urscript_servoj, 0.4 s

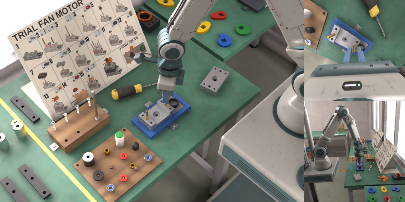R joints -15 31 16 129 -21 21 12, 402 189 81, 2 2 -100, 60 -80 0, 17. Torso joints 556. Base. Camera -168 802 1117, 45 -43 -78, -69 -72 0
servoj([-0.2645, 0.5386, 0.2729, 2.2492, -0.3751, 0.3654, 0.2080])
rq_move(216)
set_torso([0.556])
set_base([0.000, 0.000, 0.0000])

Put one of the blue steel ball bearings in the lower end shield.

servoj([-0.2141, 0.4343, 0.3507, 2.2432, -0.3061, 0.4777, 0.1634])
set_base([0.000, 0.000, -0.0003])
